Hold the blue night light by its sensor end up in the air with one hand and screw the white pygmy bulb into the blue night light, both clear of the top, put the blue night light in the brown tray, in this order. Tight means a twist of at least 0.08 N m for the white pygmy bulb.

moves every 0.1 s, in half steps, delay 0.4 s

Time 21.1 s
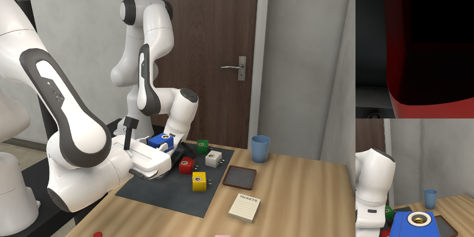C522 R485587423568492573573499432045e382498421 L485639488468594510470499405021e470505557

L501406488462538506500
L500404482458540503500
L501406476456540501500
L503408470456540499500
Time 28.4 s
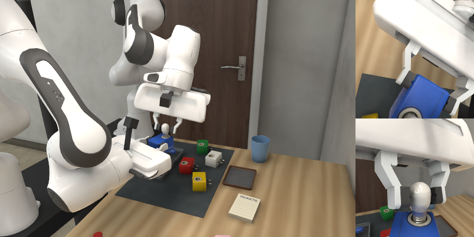C522 R485587423568492573573499432045e382498421 L489580427476590463403481517030e462505554

L500500502527478487500
L500500502525480489500
L500500502521484490500
L500500500515490492500
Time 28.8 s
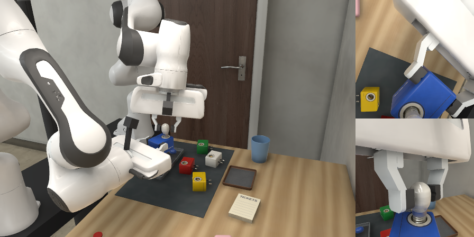C522 R485587423568492573573499432045e382498421 L490580427488597481401488497030e461507550

L500502500507494495500
hold
hold
L500498500500500500483
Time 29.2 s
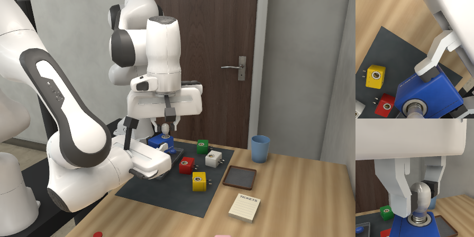C522 R485587424568492573573499432045e382498421 L490580427499600497402498481030e460510545

hold
L500500500
hold
hold
hold
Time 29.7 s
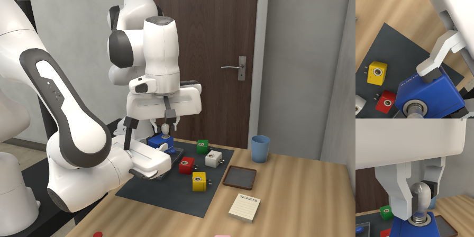C522 R485587423568492573573499432045e382498421 L490580427500600499402500480030e460511543

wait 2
L500500500500544500500
L500500500500588500500
L500502500502602500500
L500502500500600500500
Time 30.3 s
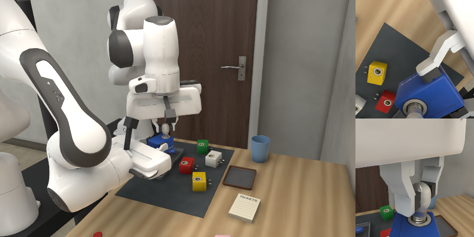C522 R485587424568492573573500431045e382498421 L490580427500600499402500480021e460511543

L500500500500600500500
L500500500500600498500
L498500498500598498500
L498502500500598500500
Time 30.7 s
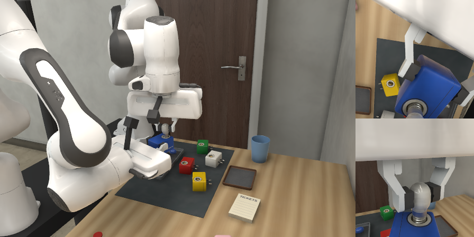C522 R485587424568492573573500431045e382498421 L490580427500600499406500534021e462511543

L500502500500600500500
L500500500500600500500
L500500500500600500500e502500502
L500502500500600500500
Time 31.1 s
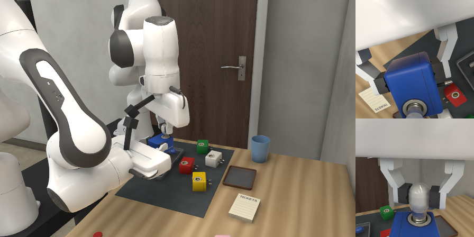C522 R485587424568492573573499432045e382498421 L490580427500600499457501590021e464512544

L498500500500600498500
L500502502500600498500
L500502502500598500500
L500502500500598500500
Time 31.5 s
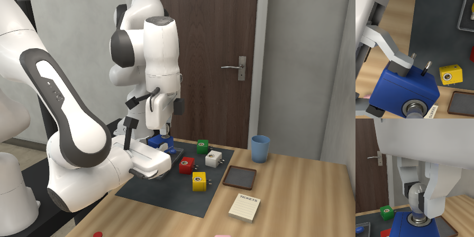C522 R485587424568492573573499432045e382498421 L490580427500600499535501594021e466512544

L500500500500600498500
L500500500500592498510
L500500502500556500508
hold
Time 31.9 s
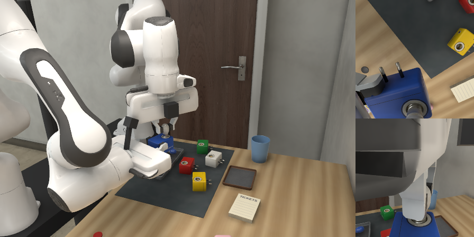C522 R485587424568492573573499432045e382498421 L490581427500600499591500542021e468512545

hold
L500500498
hold
hold
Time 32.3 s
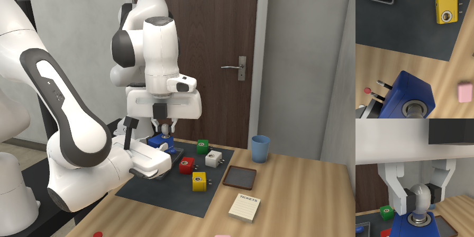C522 R485587424568492573573499432045e382498421 L490581427500600499598500478024e470512545

hold
hold
hold
L500500500500458500500
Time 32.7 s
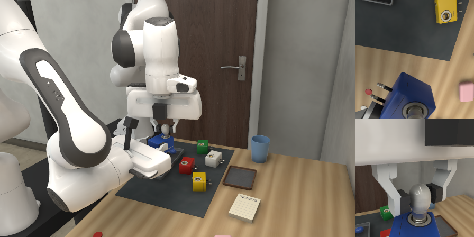C522 R485587423568492573573499431045e382498421 L490581427500600499598500479029e470512545

L500500500500414500500
L500498500500398502500
L500498500500398502500
L500500500500400500500
L498500500500400500500
L500500500500400500500
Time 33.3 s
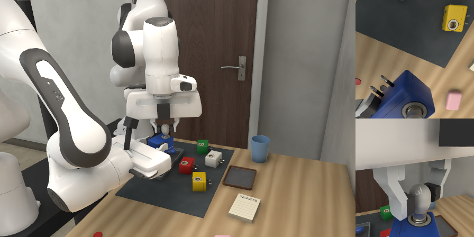C522 R485587423568492573573499432045e382498421 L490581427500600499599500512029e469512545

L502500500500400502500
L500500500500402502500
L500500500500402500500
L498500500500400500500
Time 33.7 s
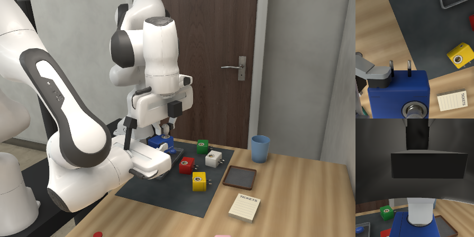C522 R485587423568492573573499432045e382498421 L490581427500600499561501579029e467512545

L498500500500400500500
L500498500500400500500
L500500500500400500500e483498496
L500500500500402500500
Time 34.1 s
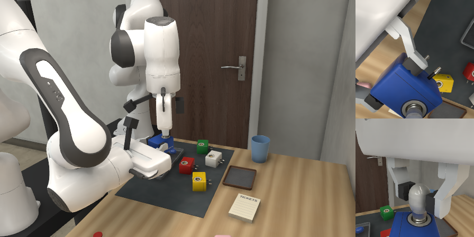C522 R485587424568492573573499432045e382498421 L490581427500600499487501599029e465512544

L500500500500402502500
L502500500500400502500
L500500500500400500500
L498500500500402500500
